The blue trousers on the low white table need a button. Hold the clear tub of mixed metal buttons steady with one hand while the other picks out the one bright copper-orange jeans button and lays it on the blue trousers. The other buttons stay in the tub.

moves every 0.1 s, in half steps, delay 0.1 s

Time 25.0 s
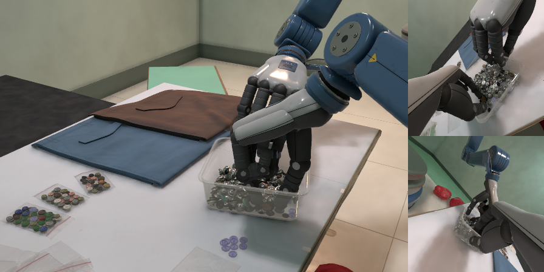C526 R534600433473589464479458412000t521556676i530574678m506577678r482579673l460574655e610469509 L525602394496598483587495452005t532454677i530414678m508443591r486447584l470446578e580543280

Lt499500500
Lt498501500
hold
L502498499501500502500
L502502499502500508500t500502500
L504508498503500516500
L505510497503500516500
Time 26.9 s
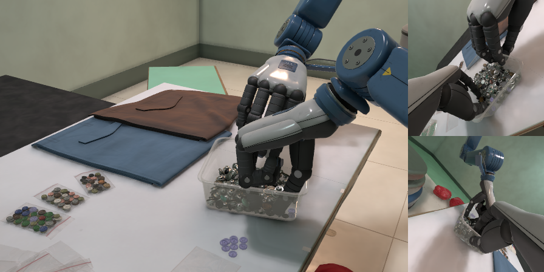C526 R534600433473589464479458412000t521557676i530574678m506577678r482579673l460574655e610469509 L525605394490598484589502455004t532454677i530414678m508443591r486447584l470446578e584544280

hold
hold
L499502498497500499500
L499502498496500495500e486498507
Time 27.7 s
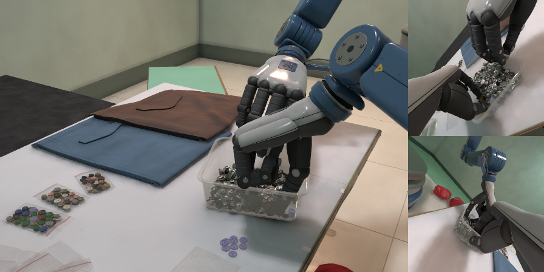C526 R534600433473589464479458412000t521557676i530574678m506577678r482579673l460574655e610469509 L524605394493598482590499456004t533454677i530414678m508443591r486447584l470446578e582544281

Lt497498501i500502500
Lt496498501
Lt495498500
Lt496499500i500502500
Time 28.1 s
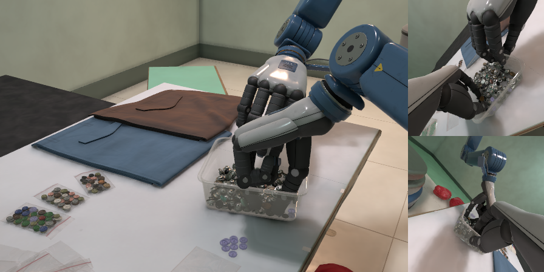C526 R534600433473589464479458412000t521557677i530575678m505577677r482579673l460574655e610469509 L524605394493598482590499456003t533453678i530415678m508443591r486447584l470446578e582544281

hold
hold
hold
Lt498499500i500500499
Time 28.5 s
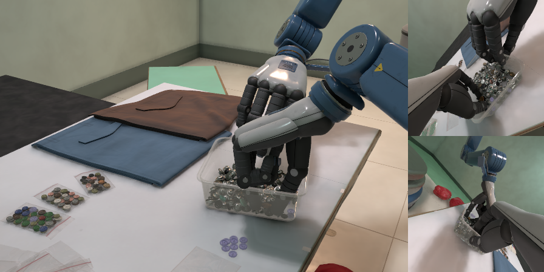C526 R534600433473589464479458412000t521557677i530575678m505577677r482579672l460574655e610469509 L524605394493598483590499456002t532452678i530415679m508443591r486447584l470446578e582544281

Li500499500
Lt499500500
hold
Li500501500
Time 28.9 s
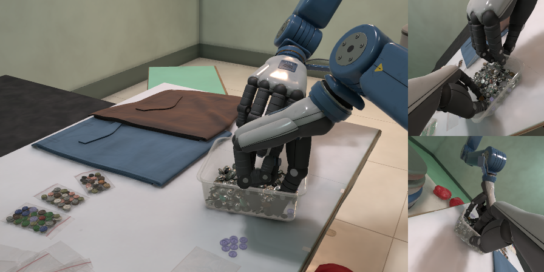C526 R534600433473589464479458412000t521557677i530575678m505577677r482579672l460574655e610469509 L525605394493598482590498456002t532452678i530415678m508443591r486447584l470446578e582544281

Lt499501500i500502499
Li499503499
L500498500
L500494500i500501500
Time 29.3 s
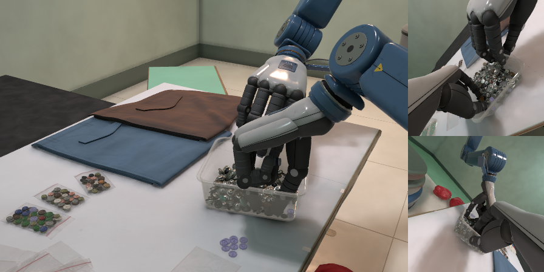C526 R534600433473589464479458412000t521557677i530575678m505577677r482579672l460574655e610469509 L524605394493598482590498456001t532452678i530416678m508443591r486447584l470446578e582544281

L500490500
L500486500i501499500
L500484500
L502484499
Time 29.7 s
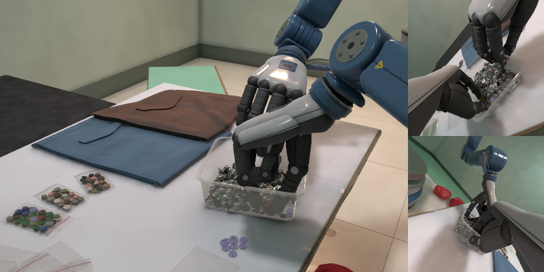C526 R534600433473589464479458412000t521557677i530575678m505576677r482579672l460574655e610469509 L524604394493598482590499456001t532452678i530416678m508443591r486447584l470446578e582544281

L502488499
hold
hold
hold
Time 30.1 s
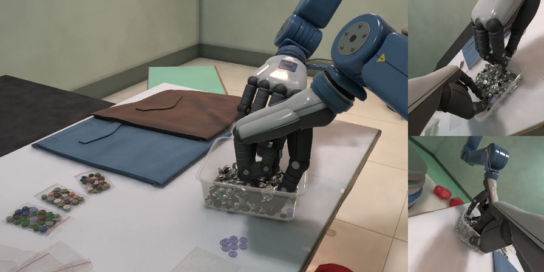C526 R534600433473589464479458412000t521557677i530575678m505576677r482578672l460574655e610469509 L524602394493598482590499456002t532452678i530416678m508443591r486447584l470446578e582544281

Lt498501499i500498500
hold
Lt499501499
L500498500t500502500
Lt500503500
Lt500503500
Lt500504501
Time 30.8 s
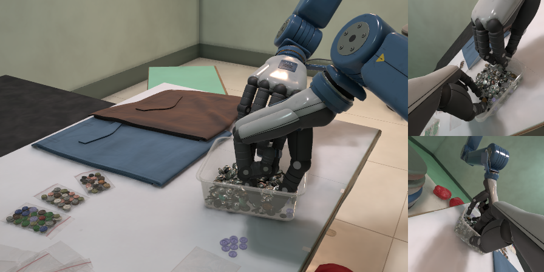C526 R534600433473589464479458412000t521557677i530575678m505576677r482578672l460574655e610469509 L524602394493598482590499456004t531454677i530414678m508443591r486447584l470446578e582544281

Lt501502501
Lt501499500
Lt501497500
Lt499498500
hold
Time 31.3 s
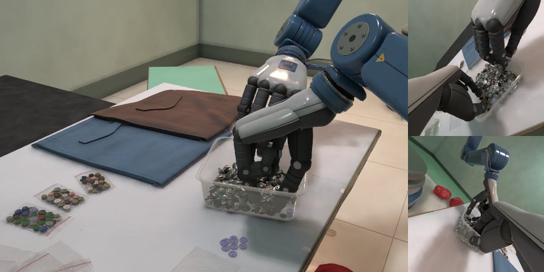C526 R534600433473589464479458412000t521557677i530575678m505576677r482578672l460574655e610469509 L524602394493598482590499456005t532455677i530414678m508443591r486447584l470446578e582544281

Lt498500500
L501506502499494498500
L502512504500490496500
L502514504500492496500t500501500
L501512502498496496500
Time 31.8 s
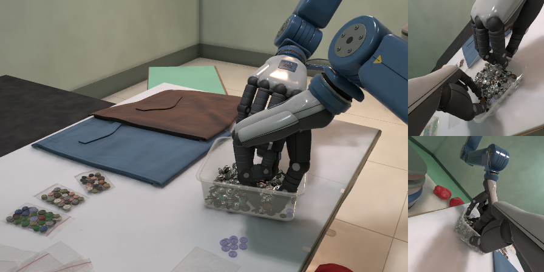C526 R534600433473589464479458412000t521557677i530575678m505576677r482578672l460574655e610469509 L525603394495598482591497459005t530454677i530414678m508443591r486447584l470446578e583545283

L500506500t499500500
Lt499500500
Li499501500
Rt500508497r501499500
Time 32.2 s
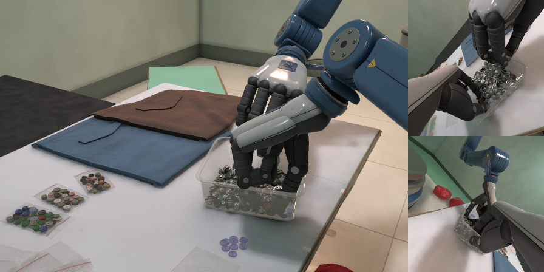C526 R534600433473589464479458412000t521557677i530575678m505576677r482578672l460574655e610469509 L525605394497598481592495461005t530455677i530414678m508443591r486447584l470446578e583546285

hold
hold
L500500500
Li501500500
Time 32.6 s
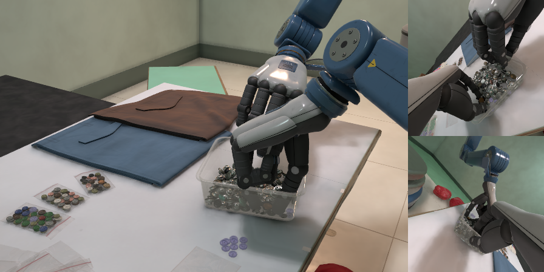C526 R534600433473589464479458412000t521557676i530575678m505576677r483578673l460574655e610469509 L525605394497598481592495461005t530455677i529414678m508443591r486447584l470446578e583546285

hold
hold
Lt499499501i501502500
hold
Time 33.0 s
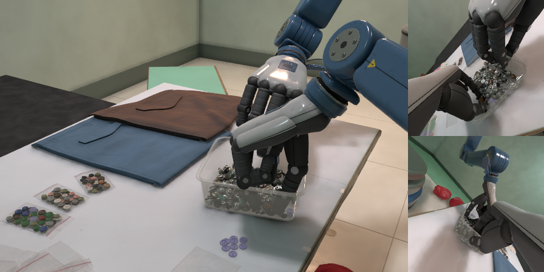C526 R534600433473589464479458412000t521556676i530575678m505576677r483578673l460574655e610469509 L525605394497598481592495461005t530455677i530415678m508443591r486447584l470446578e583546285

Lt500499501i500501500
Lt501497500
Lt501495499
Lt501495499
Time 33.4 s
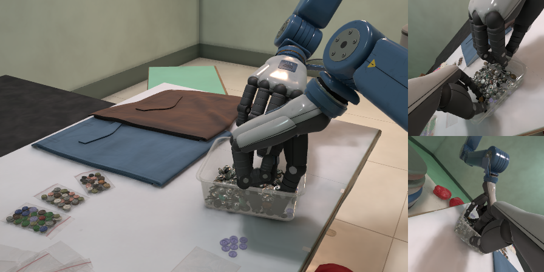C526 R534600433473589464479458412000t521557676i530575678m505576677r483578673l460574655e610469509 L525605395497598481592495461003t530453678i531416678m508443591r486447584l470446578e583546285

Lt501495499
Lt501495499
Lt501495499
Lt501495499
